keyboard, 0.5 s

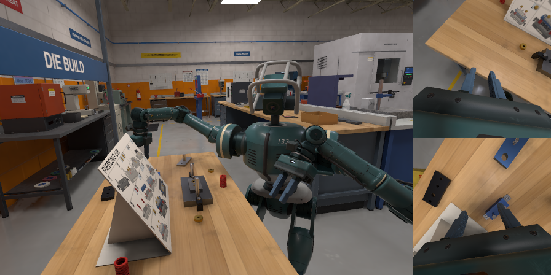R -317 327 1000, -9 99 5, 39 -1 92, 68. L 199 328 608, -57 76 -30, -46 1 89, 29. Base. Camera 445, -1 23 97, 100 4 0

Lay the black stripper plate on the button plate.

R> a42 f23 s23 k1 e20 l2
